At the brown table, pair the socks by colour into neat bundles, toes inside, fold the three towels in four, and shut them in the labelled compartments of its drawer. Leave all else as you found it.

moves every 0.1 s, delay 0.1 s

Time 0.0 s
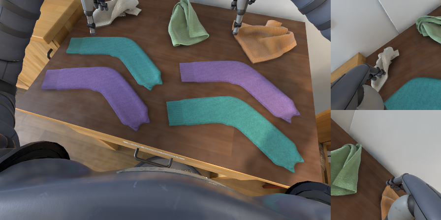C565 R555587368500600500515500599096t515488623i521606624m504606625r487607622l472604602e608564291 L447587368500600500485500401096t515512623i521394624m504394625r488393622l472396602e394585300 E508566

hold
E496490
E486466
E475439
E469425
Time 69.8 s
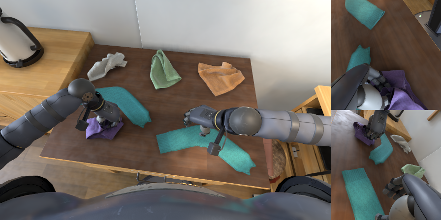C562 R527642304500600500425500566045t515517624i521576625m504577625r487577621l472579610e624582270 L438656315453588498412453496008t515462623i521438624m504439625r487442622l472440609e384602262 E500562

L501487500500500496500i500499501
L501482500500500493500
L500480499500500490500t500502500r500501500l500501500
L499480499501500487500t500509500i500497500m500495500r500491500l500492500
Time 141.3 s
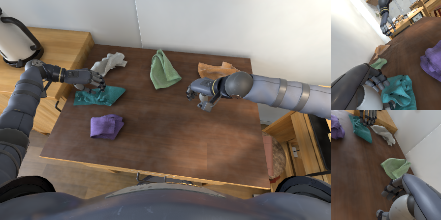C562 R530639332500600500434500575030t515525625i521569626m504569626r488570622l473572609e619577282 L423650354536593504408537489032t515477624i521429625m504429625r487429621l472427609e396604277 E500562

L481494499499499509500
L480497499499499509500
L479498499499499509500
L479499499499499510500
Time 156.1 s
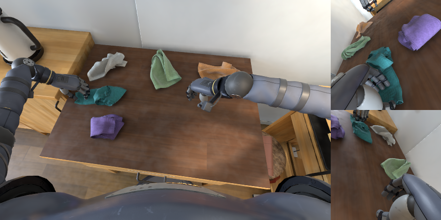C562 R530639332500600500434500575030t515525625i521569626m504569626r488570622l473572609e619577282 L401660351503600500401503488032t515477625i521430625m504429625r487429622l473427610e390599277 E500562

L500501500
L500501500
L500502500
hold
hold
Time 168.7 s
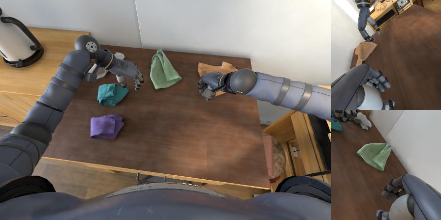C562 R542642343500600501463500593030t515525625i521569626m504569626r488570622l473572609e620579279 L465639349500600500400500497023t515472625i521435625m504435625r487434622l472432609e407608283 E500562

R518507516501516500500e497503502
R517508515501516500500
R516508514501516499500
R516508514500517499500
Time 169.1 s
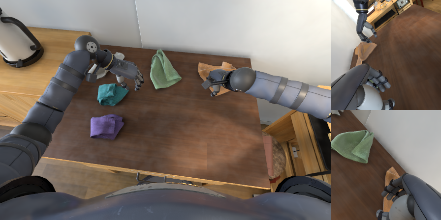C562 R550645350500600501488499599030t515525625i521569626m504569626r488570622l473572609e619581280 L465639349500600500400500497023t515472625i521435625m504435625r487434622l472432609e407608283 E500562

R515508513500517500500
R514509512501516500500
R514509511501516499500
R514510511501516499500
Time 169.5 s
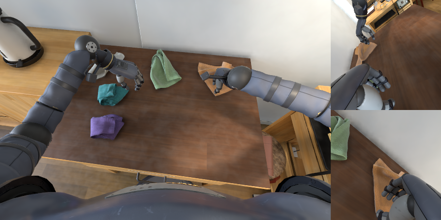C562 R557649356500600501513499599030t515525625i521569626m504569626r488570622l473572609e616584281 L465639349500600500400500497023t515472625i521435625m504435625r487434622l472432609e407608283 E500562

R513512510501515500500
R508516506500510500500
R504518503500505500500e493506503
R501514501e495503502
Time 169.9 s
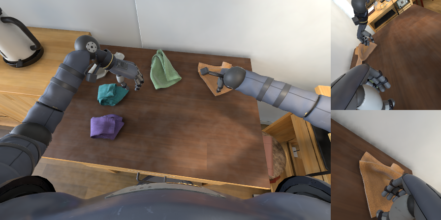C562 R562654360501600502534498594030t515525625i521569626m504569626r488570622l473572609e612589282 L465639349500600500400500497023t515472625i521435625m504435625r487434622l472432609e407608283 E500562

R500509500 L500500500
R500505500
R500502500
hold
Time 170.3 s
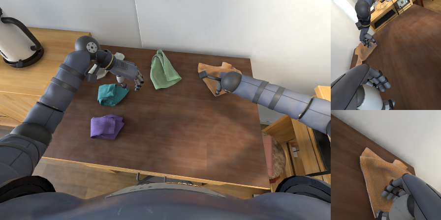C562 R563659361501600502535498593030t515525625i521569626m504569626r488570622l473572609e611590283 L465639349500600500400500497023t515472625i521435625m504435625r487434622l472432609e407608283 E500562

hold
hold
R500501500500501500500
R500502500
hold
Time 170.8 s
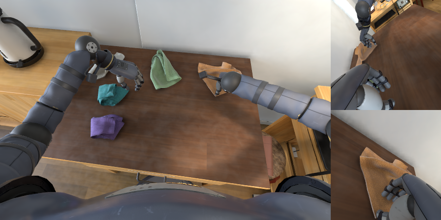C562 R563660361501600502536498593030t515525625i521569626m504569626r488570622l473572609e611590283 L465639349500600500400500497023t515472625i521435625m504435625r487434622l472432609e407608283 E500562

R500501500
R500502500
R500503500
R500503500
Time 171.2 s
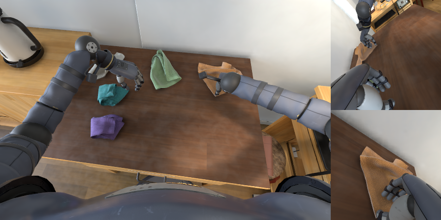C562 R563661361501600502536498593030t515525625i521569626m504569626r488570622l473572609e610591283 L465639349500600500400500497023t515472625i521435625m504435625r487434622l472432609e407608283 E500562

hold
R500502499
hold
Ri500500499
R500502500
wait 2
Rt500504500i500497501m500495500r500496500l500496500
R500503501t500505500r500495500l500495500
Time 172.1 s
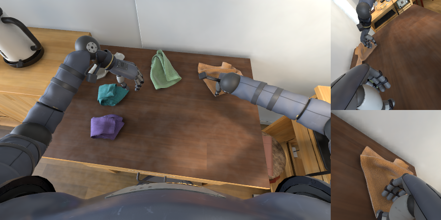C562 R563661361501600502536498593030t515524624i521569625m504569625r488570622l473572609e610591283 L465639349500600500400500497023t515472625i521435625m504435625r487434622l472432609e407608283 E500562

R501503502t500505500i500496500m500494500r500495500l500495500
R501503503t500505500i500494500m500494500r500495500l500495500
R502503504t500505500i500494500m500494500r500495500l500495500
R502503503t500505500i500494500m500494500r500495500l500495500
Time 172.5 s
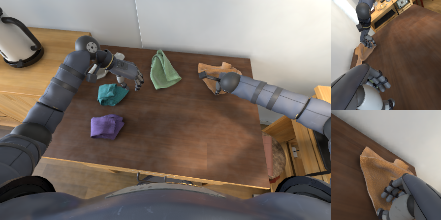C562 R563661362501600502536498593020t515529625i521564626m504563626r488564622l472565609e610591283 L465639349500600500400500497023t515472625i521435625m504435625r487434622l472432609e407608283 E500562

R502503503t500506500i500494500m500495500r500495500l500495500
R502503503t500506500i500494500m500494500r500495500l500495500
R502503503t500506500i500494500m500495500r500495500l500495500
R502504503t500507500i500493500m500494500r500495500l500495500
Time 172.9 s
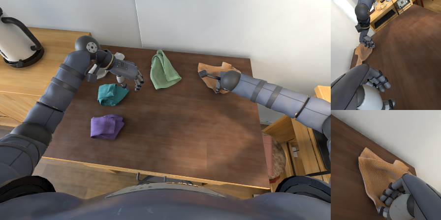C562 R564661364501600502536498593007t515534625i521557626m504555626r488557622l472559609e609591284 L465639349500600500400500497023t515472625i521435625m504435625r487434622l472432609e407608283 E500562

R502504503t501508499i500493499m500494500r500495500l500495500
Rt501504498i500493498m500494499r500495500l500495500
R502503501t502519494i499491497m500495498r500494500l501495500
R501503500t504533487i498485493m501493495
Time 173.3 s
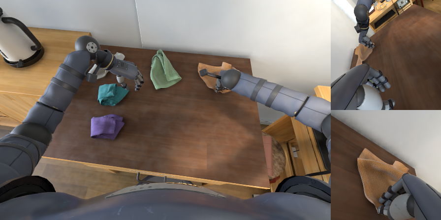C562 R564661365501600502536498593003t514533626i521552626m504550626r488551622l472552609e609591284 L465639349500600500400500497023t515472625i521435625m504435625r487434622l472432609e408608283 E500562

Rt505543480i498480490m501491494
R501504499
hold
hold
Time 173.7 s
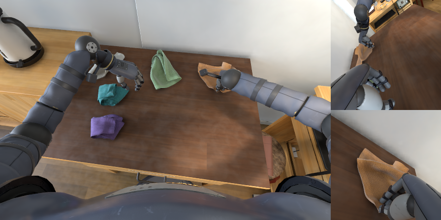C562 R564661365501600502536498593001t513536626i520552626m502552626r488547622l473549609e609591284 L465639349500600500400500497023t515472625i521435625m504435625r487434622l472432609e407608283 E500562

R501500497500499500500 L502500500t500503499i500496500m500496500r500496500l500496500
R502495493500497499500 L505500500
R503492486501495499500 L509500499
R504491481501493500500 L512499497
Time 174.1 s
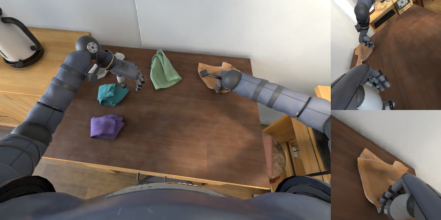C562 R564660363502600502534497594001t513536626i520552626m502552626r488547622l473549609e610590283 L466639349500600500400500497028t515474624i521432625m504432625r487431622l472429609e408608283 E500562

R505493479501493500500 L514499497
R507495478501493500500 L514500497
R508498478500493500500 L513500498500500499500
R508499478500493500500 L513501499
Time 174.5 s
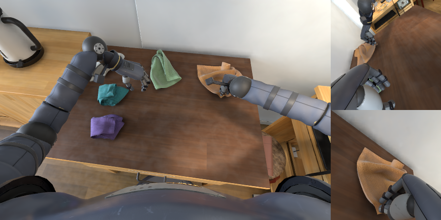C562 R566657354502600504524495597001t514536626i520552626m502553626r488547622l473549609e618587276 L471639348500600500400500497030t515475624i521431625m504431625r487430622l472429609e410609284 E500562

R508499478500493500500 L513501499
R509499478500493500500 L513500498
R509499478500493501500 L513500498
R509499477500494501500 L512501499
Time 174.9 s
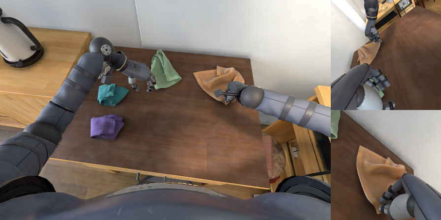C562 R570656345501600505513495599001t514537626i520552626m502553626r488547622l473549609e625582268 L477639347501600500400501497030t515475624i521431625m504431625r487430622l472429609e413610285 E500562

R509499478500494500500 L512501499
R508500478500493500500 L513500498
R508500478500493500500 L514500498
R508500477499493500500 L514501498
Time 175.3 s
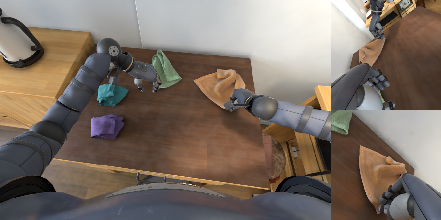C562 R574656335500600506503494600001t514537626i520553626m502552626r488547622l473549609e630577259 L483640346501600500400501497030t515475624i521431625m504431625r487430622l472429609e417611286 E500562

R507500478499493500500 L515501498
R507500478500493500500 L515500498
R507500477500493500500 L515500498
R507500477500493500500 L515500498
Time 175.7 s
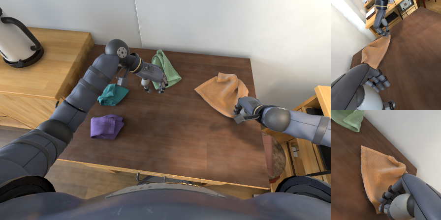C562 R577656325500600505492495600001t514537626i520553626m502552626r488547622l473549609e634570252 L489640346501600500400501497030t515475624i521431625m504431625r487430622l472429609e420611287 E500562

R507500477500493501500 L515500498
R507500478500493500500 L516501498
R506500478500493500500 L516501498
R506500478499493500500 L515500498
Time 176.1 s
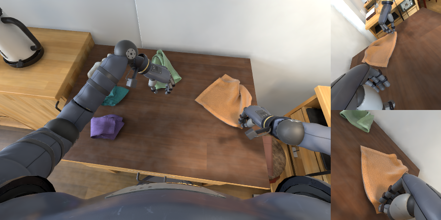C562 R580656314500600505482495598001t515537626i520553626m502552626r488547622l473549609e636563246 L496640345501600500400501497030t515475624i521431625m504431625r487430622l472429609e425612288 E500562

R506500480499493500500 L514500498
R505500482500494500500 L512500498
R504500487500496500500 L510500498
R503500491500497500500 L507500499e500498504
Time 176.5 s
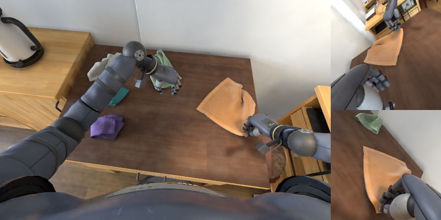C562 R583656305499600505472495596001t515537626i520553626m502552626r488547622l473549609e638556241 L503640344501600500400501497030t515475624i521431625m504431625r487430622l472429609e429612289 E500562

R501500495
L500500500
R500500500
hold
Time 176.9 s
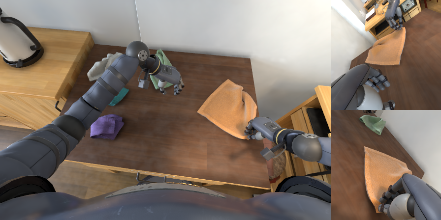C562 R584656303499600505469495595001t515537626i520553626m502552626r488547622l473549609e638554240 L505640343501600500400501497030t515475624i521431625m504431625r487430622l472429609e429611290 E500562

L501500500
L505501499
L510501498
L517502496500499500500
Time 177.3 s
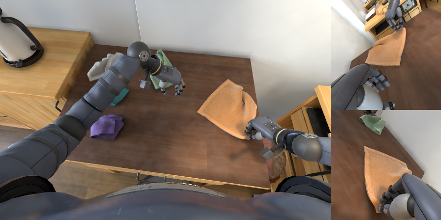C562 R584656303499600505469495595001t515537626i520553626m502552626r488547622l473549609e638554240 L506640343501600500400501497030t515475624i521431625m504431625r487430622l472429609e430611290 E500562

L522504495
L524505494500499500500
L524505494500498499500
L522506494
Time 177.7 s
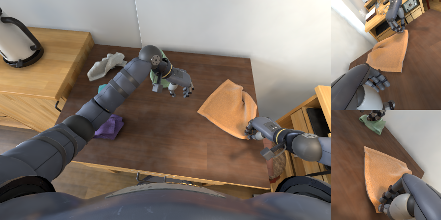C562 R584656303499600505469495595001t515537626i520553626m502552626r488547622l473549609e638554240 L516642341501600500400501496030t515475624i521431625m504431625r487430622l472429609e435612290 E500562

L522507494500499499500
L523508494
L523508494501498500500
L522508493
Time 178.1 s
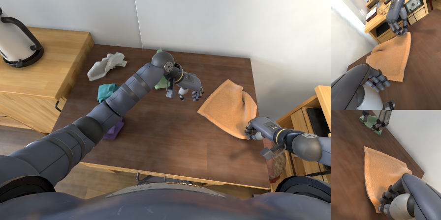C562 R584656303499600505469495595001t515537626i520553626m502552626r488547622l473549609e638554240 L527646338502600500400502493030t515475624i521431625m504431625r487430622l472429609e444613289 E500562

L521509493500498499500
L521509493500498499500
L521509493500498499500e511499500
L520511493e507496504
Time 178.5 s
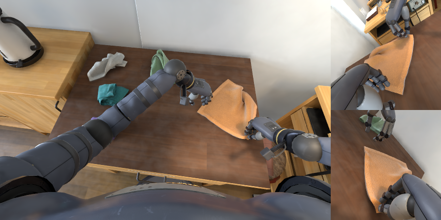C562 R584656303499600505469495595001t515537626i520553626m502552626r488547622l473549609e638555240 L536650335502600500400502491030t515475624i521431625m504431625r487430622l472429609e449614288 E500562

L518513494500499499500e505495505
L511515496e501496505
L504516498500499500500e497496505
L500514500e496497505
